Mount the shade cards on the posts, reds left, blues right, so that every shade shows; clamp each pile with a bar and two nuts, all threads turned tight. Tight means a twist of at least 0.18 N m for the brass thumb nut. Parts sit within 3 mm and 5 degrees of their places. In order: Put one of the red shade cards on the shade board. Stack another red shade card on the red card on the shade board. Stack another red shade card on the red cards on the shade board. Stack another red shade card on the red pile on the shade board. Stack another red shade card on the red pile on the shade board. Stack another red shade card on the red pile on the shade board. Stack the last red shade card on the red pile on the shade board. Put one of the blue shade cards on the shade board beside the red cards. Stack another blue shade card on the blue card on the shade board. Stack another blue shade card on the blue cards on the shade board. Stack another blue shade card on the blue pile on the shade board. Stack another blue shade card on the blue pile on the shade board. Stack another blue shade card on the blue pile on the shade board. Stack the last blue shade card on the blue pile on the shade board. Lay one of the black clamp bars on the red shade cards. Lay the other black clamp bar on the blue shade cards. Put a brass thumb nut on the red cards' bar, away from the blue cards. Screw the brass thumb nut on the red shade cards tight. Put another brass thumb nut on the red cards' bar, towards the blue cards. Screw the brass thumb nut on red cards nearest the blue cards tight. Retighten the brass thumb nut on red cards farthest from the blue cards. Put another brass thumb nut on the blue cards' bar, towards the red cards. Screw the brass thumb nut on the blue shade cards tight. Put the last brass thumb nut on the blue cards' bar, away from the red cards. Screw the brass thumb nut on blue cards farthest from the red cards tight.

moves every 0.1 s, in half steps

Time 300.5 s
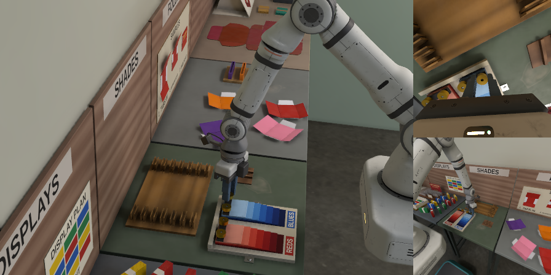C531 R529756602499600500557500582025e568613592

R502502499500610500500
R502502499500614500500
R502502499500616500500
R500502500500616500500
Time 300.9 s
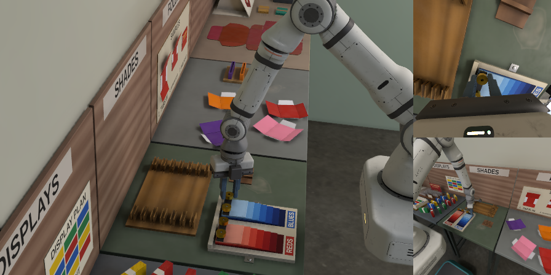C531 R529756602499600500597500525025e568613591

R500502500498616501500
R500502500498616501500
R500502500500616500500
R500502500500616500500
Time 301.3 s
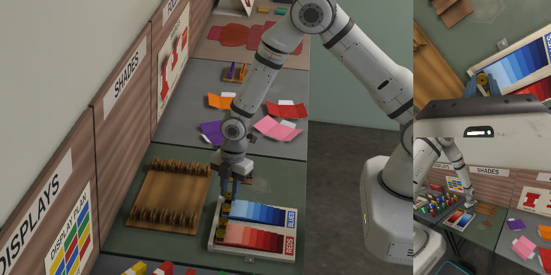C531 R529756602500600500577500436025e568613592

R500502500500614500500
R500502500500614500500
R500502500500616500500
R500502500501616502500
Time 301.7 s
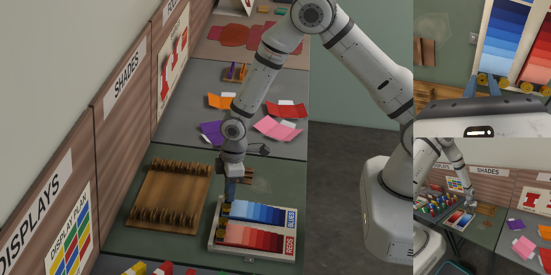C531 R529756602500600500505500400025e568613592

R500502500501616502500
R500502500500616500500
R498502501500616500500
R498502501500616500500
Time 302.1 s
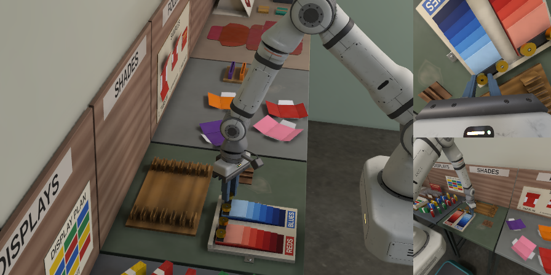C531 R529756601500600500429500430025e568613592

R498502501500616500500
R498502501501616502500
R500502500501616502500
R501502502500616500500
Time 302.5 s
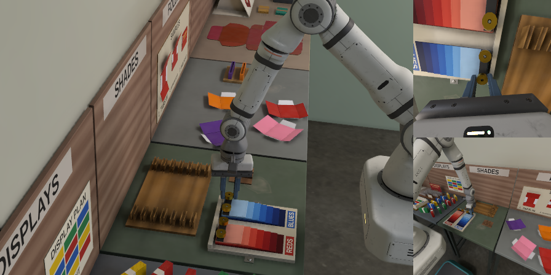C531 R529756601500600500400500506025e568613591

R501502502500614500500
R501502502500614500500
R501502502500616500500
R501502502500616500500
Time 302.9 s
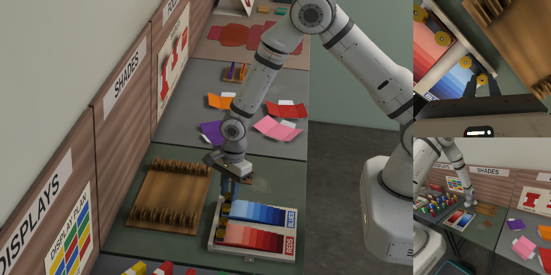C531 R529756601500600500438500578025e568613592

R501502502500616500500
R501502502500608500500
R501502502500570500500
hold
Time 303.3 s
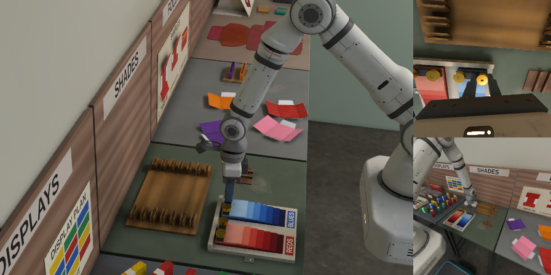C531 R529756602500600500503500600025e568613592

hold
hold
R500502500500500500510
R500502500500500500507
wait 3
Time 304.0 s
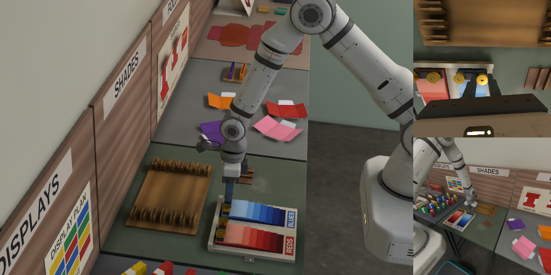C531 R529756602500600500505500600025e568613592

hold
hold
hold
R503498501500476500500
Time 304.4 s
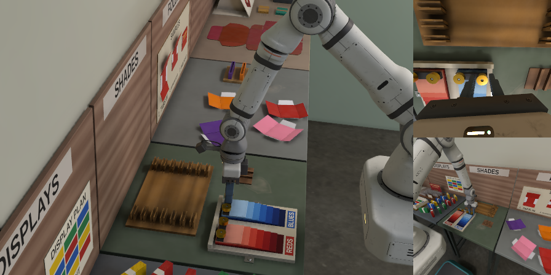C531 R529756602500600500504500600032e567614592

R500498500500430500500
R500498500500398500500
R500500500500388500500
R500500500500386500500
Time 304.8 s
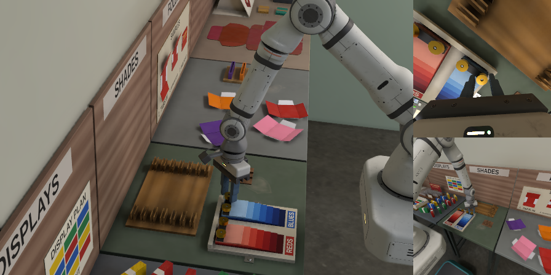C531 R529756602500600500437500577032e568613592

R500500500500386500500
R500500500500386500500
R502500499500386500500
R500498500500384500500
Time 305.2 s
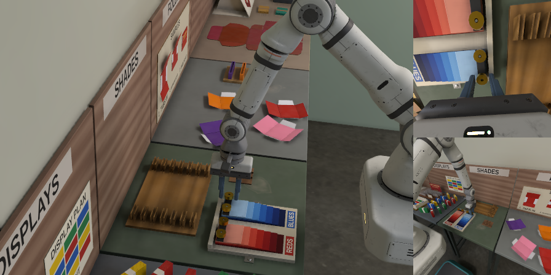C531 R529756602500600500400500505032e568613592

R500498500500384500500
R500500500500386500500
R500500500500386500500
R500500500500386500500
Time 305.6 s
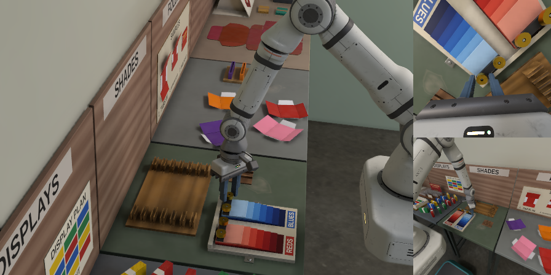C531 R529756602500600500430500429032e568613592

R500500500500386500500
R500500500500386500500
R500500500500386500500
R500498500500386500500
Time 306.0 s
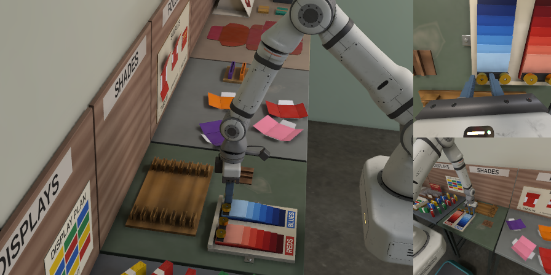C531 R529756602499600500506500400032e568613592

R500498500500386500500
R500500500500386500500
R502500499502384499500
R500500500502384499500
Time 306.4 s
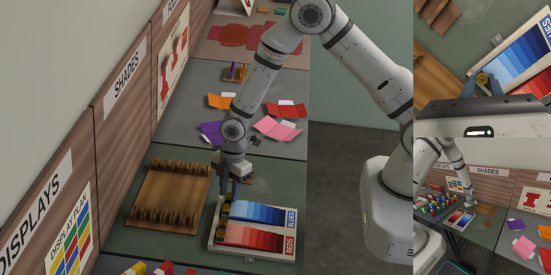C531 R529756602500600500571500430032e568613592

R500498500500386500500
R501500502500386500500
R501500502500386500500
R502500499500386500500
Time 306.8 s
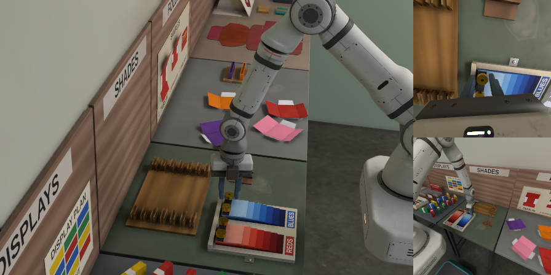C531 R529756602500600500599500516032e568613592

R500498500500386500500
R500498500500386500500
R500500500500386500500
R500500500500410500500
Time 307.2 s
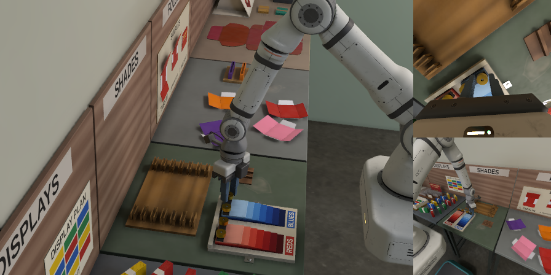C531 R529756602500600500555500583032e568613591

R500500500500454500500
hold
hold
R500500500500502500468
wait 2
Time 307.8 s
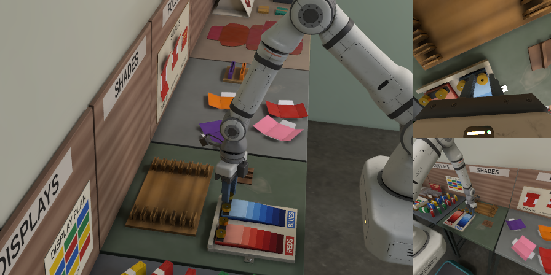C531 R529756602500600500546500589030e568613591

hold
hold
hold
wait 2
R500500500500546500500
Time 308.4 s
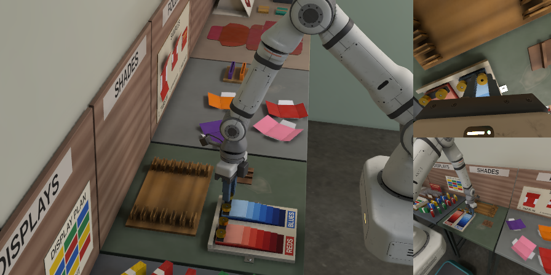C531 R529756602500600500546500589023e568613592

R500500500500592500500
R500500500500612500500
R500500500500614500500
R499500498500614500500
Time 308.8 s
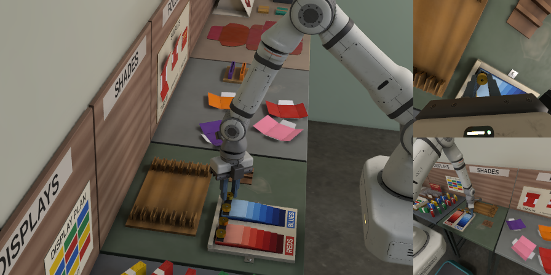C531 R529756602500600500594500535023e568613592

R499500498500614500500
R499500498501614502500
R499500498501616502500
R499500498500616500500
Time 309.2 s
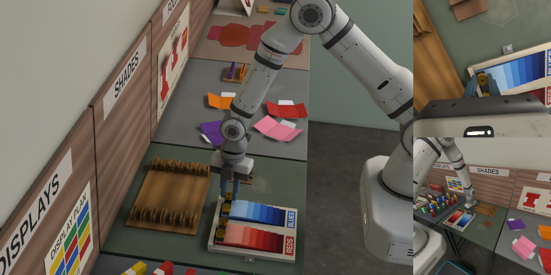C531 R529756602500600500588500453023e568613592

R499500498501614502500
R497500499501614502500
R497500499501614502500
R497500499501614502500
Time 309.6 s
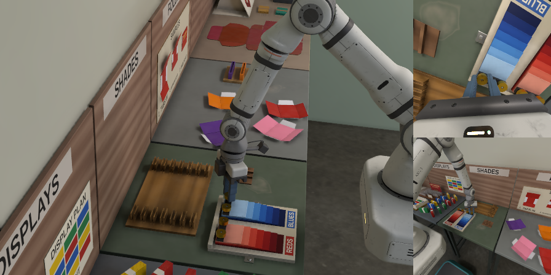C531 R529756602500600500525500403023e568613592

R497500499501614502500
R497500499501616502500
R498500501501616502500
R498500501501614502500
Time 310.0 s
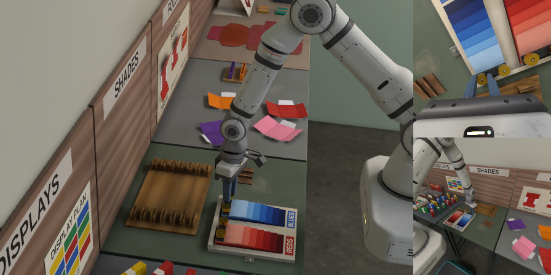C531 R529756601500600500444500417023e568613592

R498500501501614502500
R498500501500614500500
R498500501500614500500
R498500501500614500500
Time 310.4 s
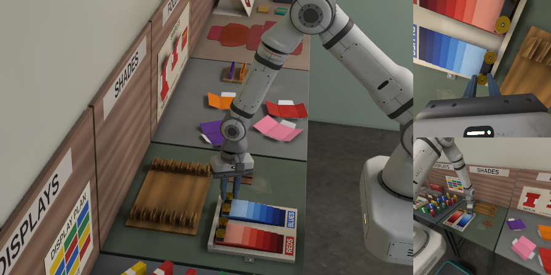C531 R529756601500600500401499485023e568613592

R498500501500614500500
R499500503500614500500
R499500503500616500500
R501500502500616500500
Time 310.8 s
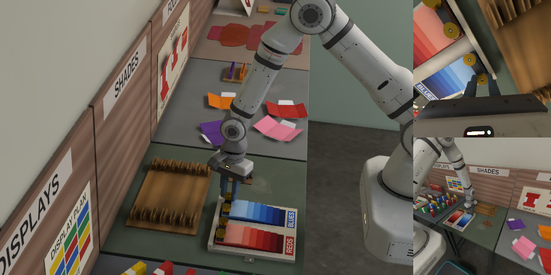C531 R529756601499600500423500564023e568613592

R501500502500614500500
R501500502500614500500
R500500500500608500510
R500500500500568500509
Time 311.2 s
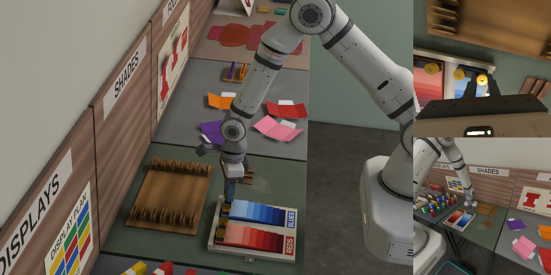C531 R529756602499600500494500600023e568613592

R500498500500526500500
hold
hold
hold
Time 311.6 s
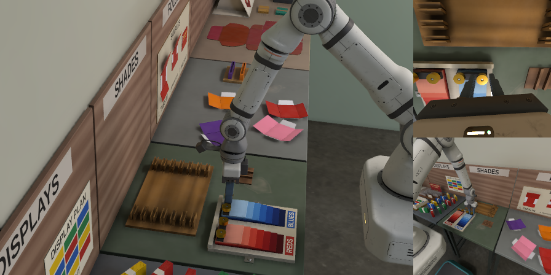C531 R529756602499600500506500600032e568613592

R500500500500452500500
R500500500500406500500
R500500500500388500500
R500500500500386500500
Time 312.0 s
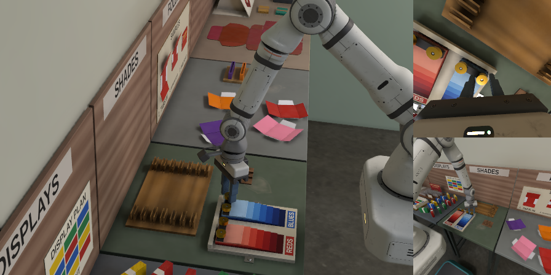C531 R529756602499600500445500583032e568613592

R502500499500386500500
R502500499500386500500
R500500500500386500500
R500500500500386500500
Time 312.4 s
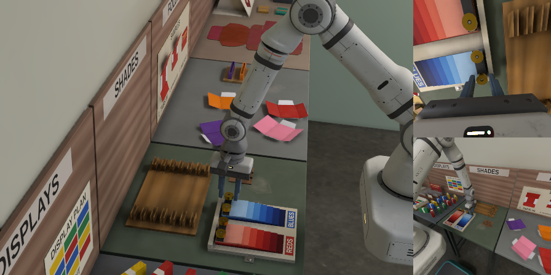C531 R529756601499600500401499515032e568613592

R501500502502386499500
R501498502502384499500
R500498500500384500500
R500500500500386500500
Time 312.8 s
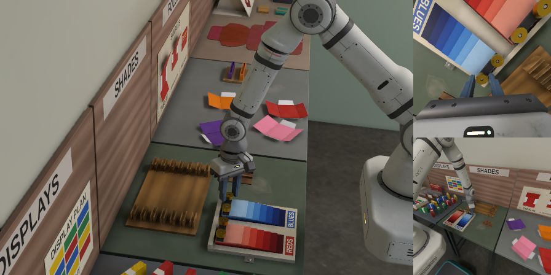C531 R529756602499600500423500436032e568613592

R500500500500386500500
R500500500500386500500
R500500500500386500500
R500500500500386500500
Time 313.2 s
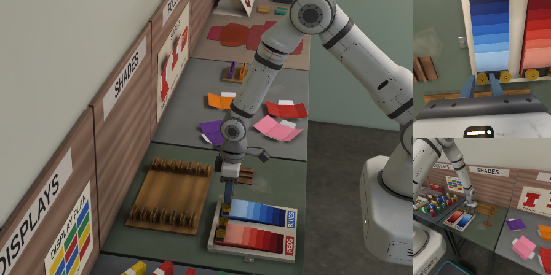C531 R529756602499600500495500400032e568613592

R500500500502386499500
R500498500502386499500
R502498499500386500500
R500500500500386500500
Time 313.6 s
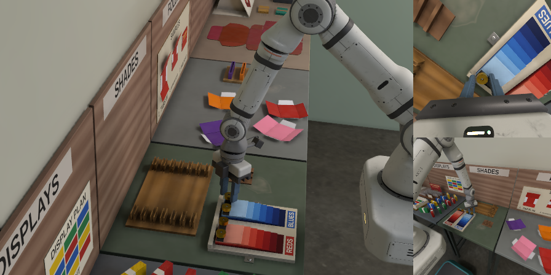C531 R529756602499600500571500430032e568613592

R500500500500386500500
R500500500500384500500
R500500500500384500500
R502500499500386500500
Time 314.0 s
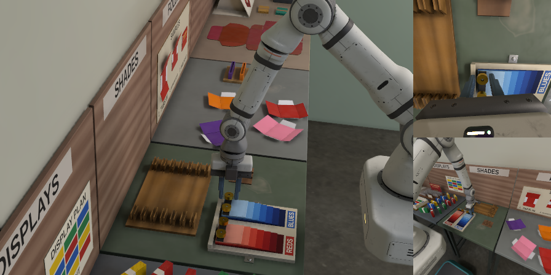C531 R529756602500600500600500506032e568614592

R500500500500386500500
R500498500500386500500
R500498500500386500500
R500500500500394500500
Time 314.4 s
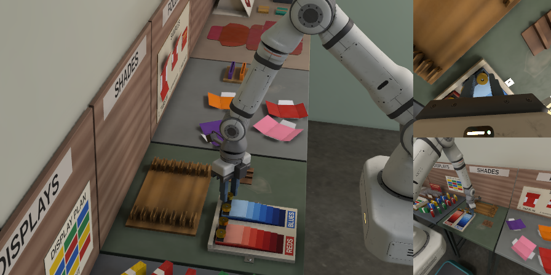C531 R529756602500600500563500578032e568613592

R500500500500432500500
R500500500500474500500
hold
R502500499500500500468
hold
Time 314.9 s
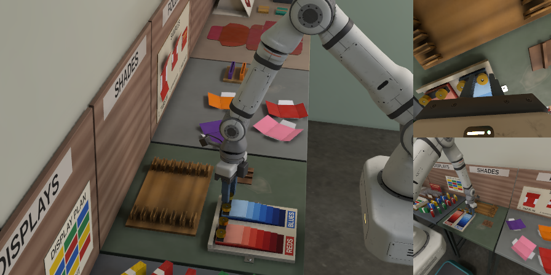C531 R529756601500600500546500589032e567614592

hold
hold
hold
hold
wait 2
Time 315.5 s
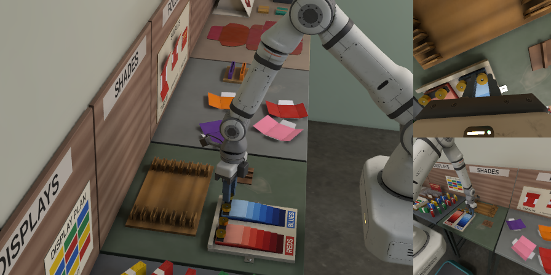C531 R529756602500600500546500589025e567614592

R500498500501546502500
R500498500501594502500
R500498500500614500500
R500498500500614500500
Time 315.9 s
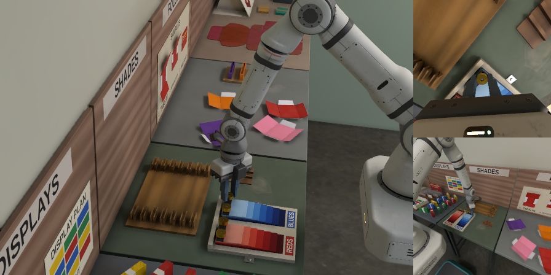C531 R529756602500600500585500553025e567614592

R500498500500614500500
R500498500500614500500
R500498500500614500500
R500498500500614500500
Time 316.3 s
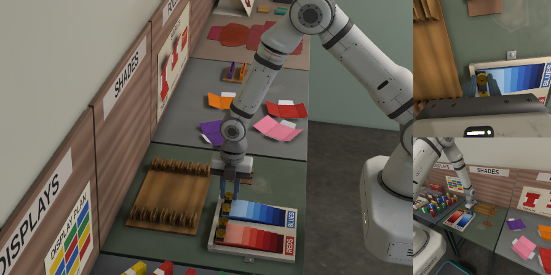C531 R529756602500600500596500473025e567614592

R500498500500614500500
R500498500500616500500
R500498500500616500500
R500498500500614500500
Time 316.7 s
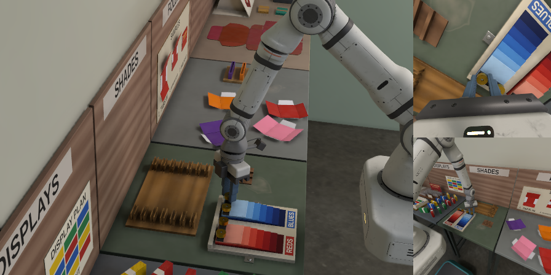C531 R529757602500600500544500410025e567614592

R500498500500614500500
R500498500500614500500
R500498500500614500500
R500498500500614500500
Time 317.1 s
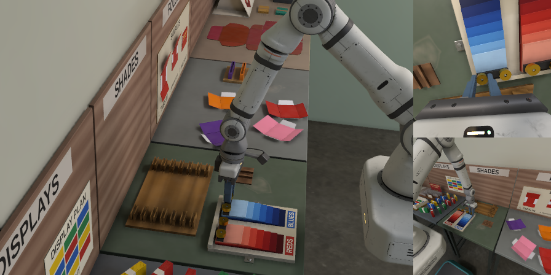C531 R529757602500600500463500407025e567614592

R500498500500614500500
R500498500500616500500
R500498500500616500500
R500498500500614500500
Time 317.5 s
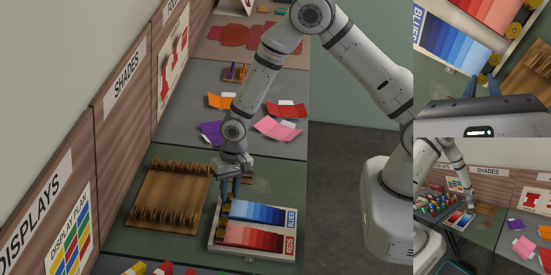C531 R529757602500600500406500466025e567614592

R500498500500614500500
R500498500500614500500
R500498500500614500500
R500498500500614500500
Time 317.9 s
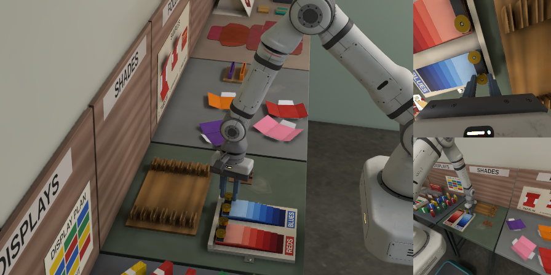C531 R529757602500600500411500546025e567614592

R500498500500614500500
R500498500500616500500
R500498500500616500500
R500498500500606500510
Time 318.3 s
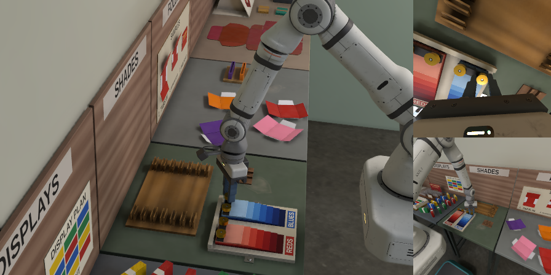C531 R529757602500600500475500597025e567614592

R500498500500568500507
hold
R500498500500504500500
hold
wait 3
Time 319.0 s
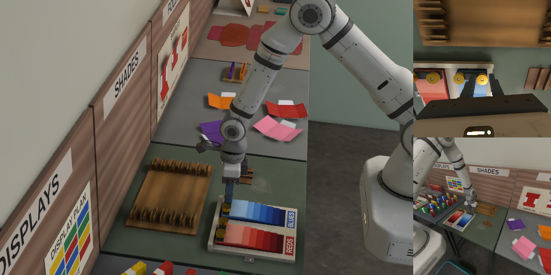C531 R529756602500600500505500600032e567614592

R500500500500454500500
R500500500500408500500
R500500500500386500500
R500500500500386500500
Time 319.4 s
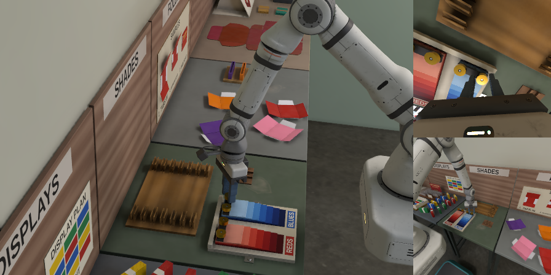C531 R529757602500600500464500593032e567614592

R500500500500386500500
R500500500500386500500
R500500500500386500500
R502500499500386500500
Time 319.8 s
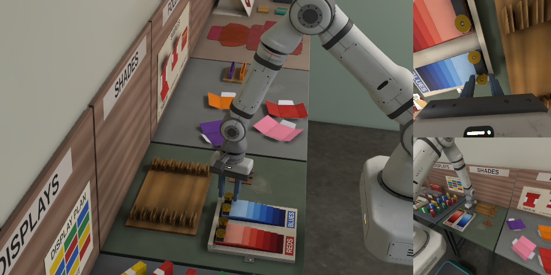C531 R529757602500600500406499535032e567614592

R502498499500384500500
R500498500500384500500
R500500500500386500500
R500500500500386500500
